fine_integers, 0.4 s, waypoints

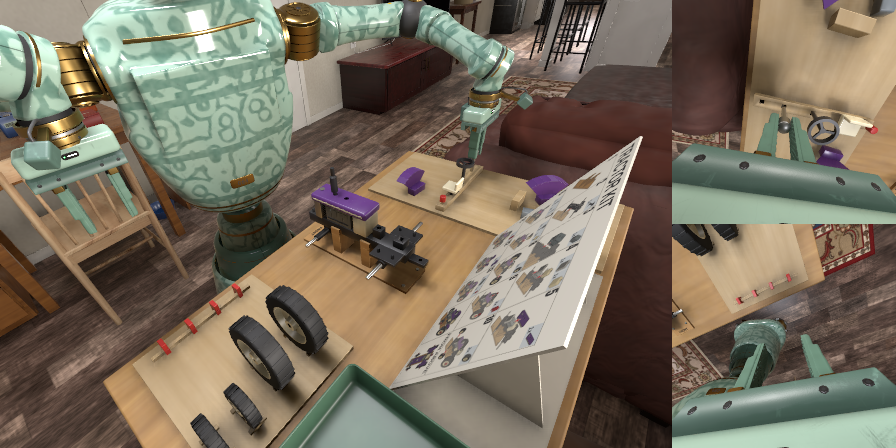R 386 -241 232, 1 0 -100, 17 -99 0, 47. L 399 538 88, 0 0 -100, 33 -94 0, 16. Base. Camera 917 -126 498, -71 34 -61, 50 86 -9
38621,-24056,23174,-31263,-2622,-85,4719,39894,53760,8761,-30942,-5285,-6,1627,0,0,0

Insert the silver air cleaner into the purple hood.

38618,-24093,23168,-31261,-2622,-91,4719,40241,51261,15077,-30935,-5296,8,42,0,7,-1
